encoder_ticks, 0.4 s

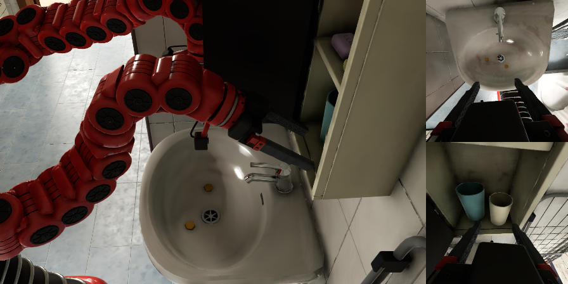R joints 20 26 -26 20 -38 -34 3, 807 -148 1286, 85 -10 -52, -12 -99 -1, 71. L joints 47 37 -29 5 22 -40 20, 655 169 1116, 0 0 -100, 0 -100 0, 80. Torso joints 706. Camera 625 -609 1760, 5 71 -70, 100 -7 0
2274,2340,1756,2277,1615,1665,2088,71,2586,2474,1718,2100,2294,1598,2270,80,706

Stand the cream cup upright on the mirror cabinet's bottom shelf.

2098,2284,1731,2364,1378,1682,1864,80,2585,2474,1717,2098,2293,1600,2269,80,707
